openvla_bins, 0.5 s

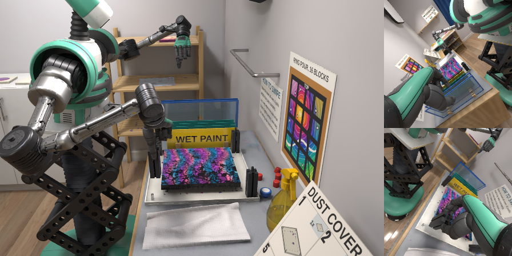R -109 69 937, 4 91 41, 2 -41 91, 24, tips 15 27 124, 24 66 125, 6 66 125, -10 43 56, -22 42 51. L -59 -287 1461, 1 98 19, 6 -19 98, 14, tips 15 -27 125, 15 -67 125, 6 -43 74, -10 -40 66, -21 -39 60. Base. Camera 613, -2 -92 -39

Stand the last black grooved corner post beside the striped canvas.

120 164 144 128 119 124 24 128 128 128 128 128 128 128 128 128 128 128 128 128 128 128 128 128 128 128 128 128 36 128 128 128 128 128 128 128 128 128 128 128 128 128 128 128 128 128 128
